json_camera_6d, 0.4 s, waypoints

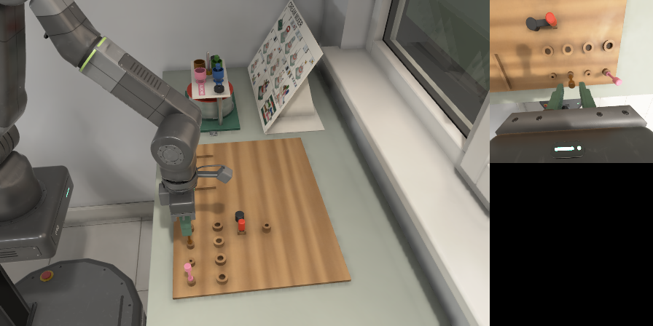R -126 130 882, -1 75 66, 12 66 -74, 30. Base. Camera 773, 0 -75 -66
{"arm": {"position": [-0.126, 0.130, 0.882], "rotation": [0.993, -0.074, 0.095, 0.120, 0.660, -0.741], "gripper": 0.030}, "base": [0.000, 0.000, 0.000]}

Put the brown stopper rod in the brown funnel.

{"arm": {"position": [-0.126, 0.142, 0.893], "rotation": [0.993, -0.075, 0.094, 0.120, 0.660, -0.742], "gripper": 0.030}, "base": [0.000, 0.000, 0.000]}
